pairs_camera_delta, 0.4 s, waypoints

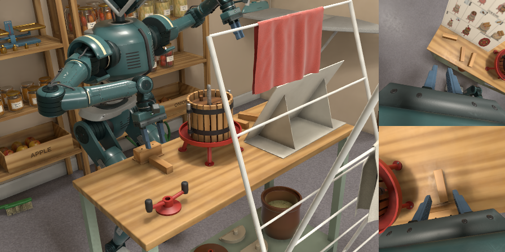R -119 58 1485, 20 95 24, -76 30 -58, 52. L 226 -404 1899, 40 90 17, -54 38 -75, 23. Base. Camera 768, -5 -91 -42

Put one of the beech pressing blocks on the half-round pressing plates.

R: position x=+1 y=+66 z=+36 rotation rx=+0.1 ry=+0.7 rz=+0.4 | base forward=+0 left=+0 turn_left=+0.0
